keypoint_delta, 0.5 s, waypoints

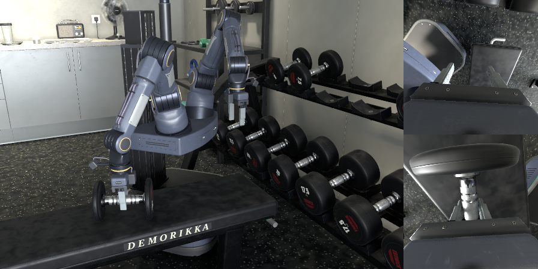R -272 600 1110, 0 100 5, -5 -5 100, 32. L 135 420 1470, 0 100 0, 40 0 -92, 79. Camera 1096, -1 31 95, 100 2 0

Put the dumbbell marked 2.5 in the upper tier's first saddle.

R534452513499497533500500469 L500500500
